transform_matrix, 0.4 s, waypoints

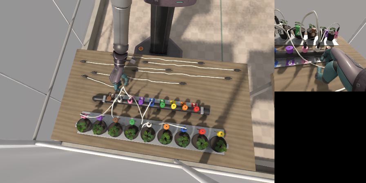R 575 -168 46, 27 30 -92, 85 -51 9, 11, tips 18 29 107, 18 66 108, 6 44 73, -10 41 62, -21 40 56. Base. Camera 865 16 909, -30 -11 -95, -15 99 -7
matrix: 0.443 0.854 0.273 0.575 0.806 -0.512 0.297 -0.168 0.393 0.088 -0.915 0.046; gripper: 0.011; thumb: 0.018 0.029 0.107; index: 0.018 0.066 0.108; middle: 0.006 0.044 0.073; ring: -0.010 0.041 0.062; little: -0.021 0.040 0.056
base: 0.000 0.000 0.000

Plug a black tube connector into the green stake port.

matrix: 0.645 0.503 0.575 0.591 0.603 -0.797 0.020 -0.119 0.469 0.334 -0.818 0.052; gripper: 0.012; thumb: 0.018 0.028 0.106; index: 0.018 0.065 0.108; middle: 0.006 0.044 0.074; ring: -0.010 0.041 0.065; little: -0.022 0.040 0.059
